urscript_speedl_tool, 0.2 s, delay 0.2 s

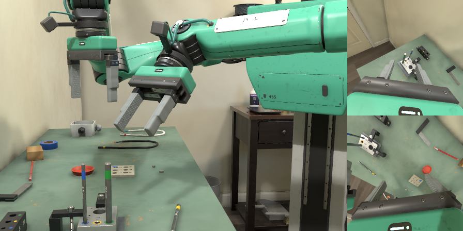R -173 83 812, 0 100 0, -78 0 63, 110. L -64 117 635, -45 68 -59, -80 0 61, 60. Camera 299, 0 16 99, 100 0 0

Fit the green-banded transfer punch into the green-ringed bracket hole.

halt
